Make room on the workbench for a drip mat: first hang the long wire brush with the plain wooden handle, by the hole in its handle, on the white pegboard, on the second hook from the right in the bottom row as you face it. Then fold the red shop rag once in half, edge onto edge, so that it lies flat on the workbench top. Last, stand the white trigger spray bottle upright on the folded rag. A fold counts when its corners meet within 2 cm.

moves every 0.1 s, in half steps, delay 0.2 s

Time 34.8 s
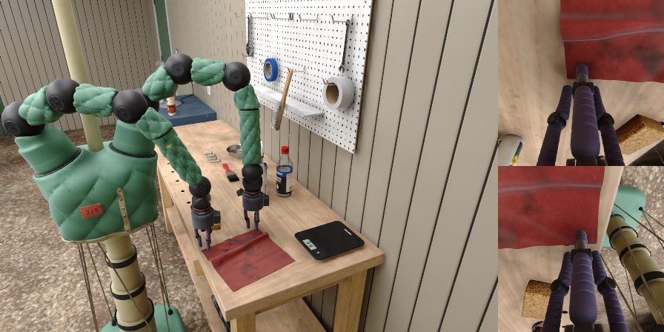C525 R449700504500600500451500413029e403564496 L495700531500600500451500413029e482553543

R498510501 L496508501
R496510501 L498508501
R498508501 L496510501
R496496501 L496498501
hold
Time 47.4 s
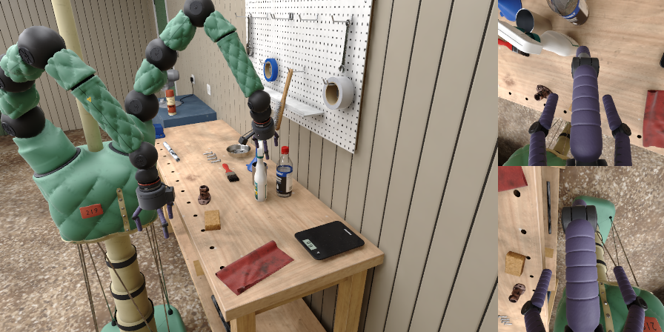C525 R421650461504600499456501410102e368517464 L510628559513590542586511451074e454501549

R442494503501500504500 L484502584507458488500
R449496503 L483502582507458489500
R459496502499500504500 L485502574507462489500
R467496502 L487502560508470491500
R476496503 L489500541505480494500
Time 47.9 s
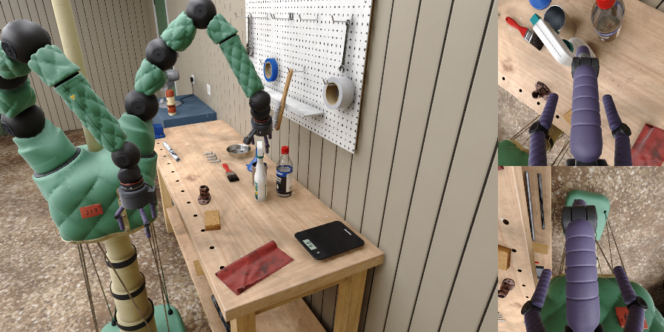C525 R408650462501600500456501410102e361514462 L507629577506587549598504481074e456503554

L494498523503490497500
hold
hold
hold
hold
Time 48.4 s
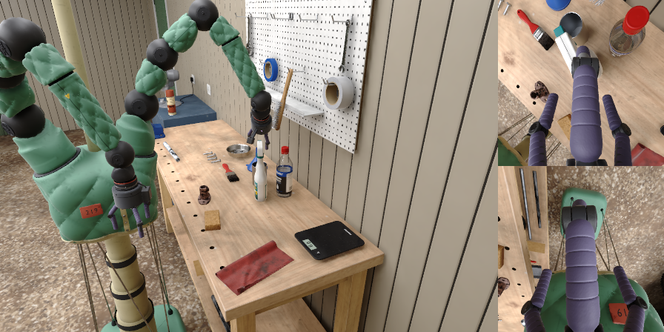C525 R403649462500600500456500410102e359513462 L506630586502585553600500496074e457504556

R498498501
R500498500
hold
L496496501
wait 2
L498514513500500500494
L497532524
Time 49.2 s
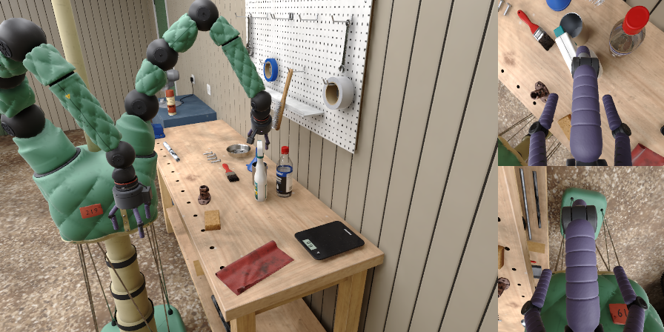C525 R404649462500600500456500410102e359513462 L506630586502585553600500496074e457504555

L498552536
L500556540
L499552538
L499542532499500498500
L498526520
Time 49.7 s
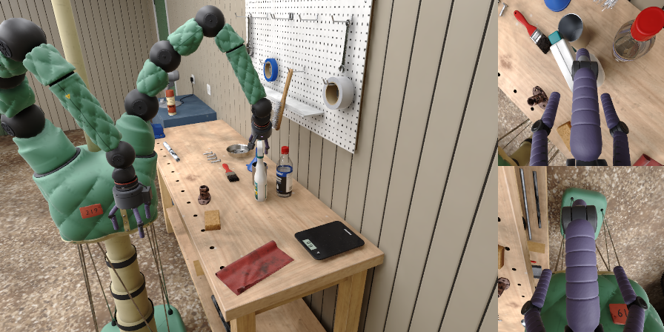C525 R404649462500600500456500410102e359513462 L506639592501585553600501496068e462509558

hold
hold
hold
L496496501500500500460
L496496501500500500460
L496496501500500500460
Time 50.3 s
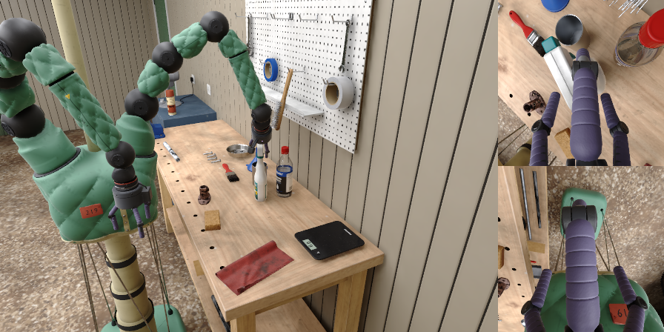C525 R404649462500600500456500410102e359513462 L507643595502585553600500496068e465514560

hold
L496498501500500500460
L496498501500500500462
hold
hold
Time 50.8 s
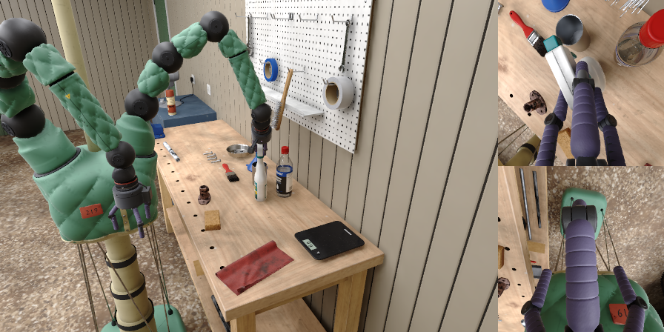C525 R404649462500600500456500410102e359513462 L506643595502585553600500496036e465514560

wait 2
L498480501
L498462499
L496444487500502500500
L494438466501506498500
L488448426501514498500
L487462395501520498500
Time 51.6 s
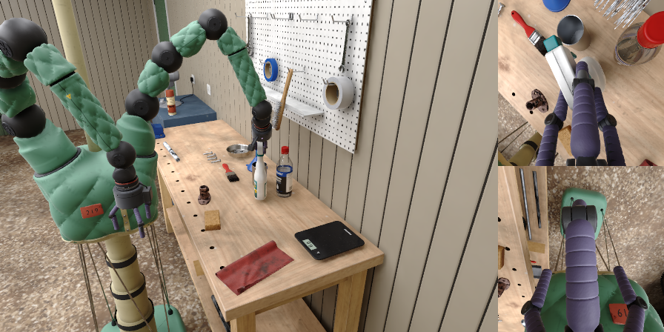C525 R404649462500600500456500410102e359513462 L507640594501585552600501496036e462511559

L485476375502522499500
L485482369500524500500
L485482369500524500500e499490456
L484482371500524500500
L483482369500524500500
